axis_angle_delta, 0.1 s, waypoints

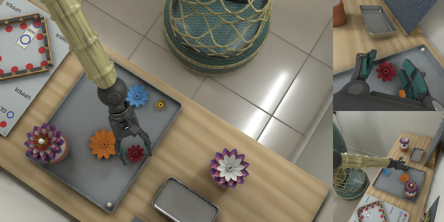R 865 -86 57, 56 45 -70, 62 -78 -1, 69. Camera 985 50 1382, -20 -6 -98, -32 95 0

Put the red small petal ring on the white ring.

position: 0.0 0.0 -1.1; rotation: 0.47 -0.88 0.03 0.1
